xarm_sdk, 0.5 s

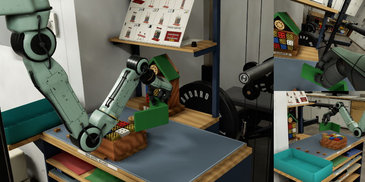R 582 233 896, -2 33 -94, 100 9 1, 6, tips 20 42 148, 31 67 150, 8 67 150, -13 51 67. Base. Camera 24 -1225 1473, 29 90 -32, 94 -32 -6
arm.set_servo_cartesian([581.6, 233.4, 896.5, 179.6, -19.5, 95.3])
arm.set_gripper_position(43)
arm.move_thumb(19.6, 42.0, 148.3)
arm.move_index(31.0, 66.6, 149.8)
arm.move_middle(8.4, 67.2, 150.2)
arm.move_ring(-13.4, 51.3, 67.3)
base.move(0.0, 0.0, 0.0)

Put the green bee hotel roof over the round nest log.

arm.set_servo_cartesian([528.9, 279.3, 898.7, 179.9, -20.0, 125.0])
arm.set_gripper_position(0)
arm.move_thumb(22.8, 71.4, 136.3)
arm.move_index(27.8, 52.0, 144.0)
arm.move_middle(6.9, 52.2, 142.7)
arm.move_ring(-13.3, 50.5, 67.9)
base.move(0.1, 0.0, 0.0)
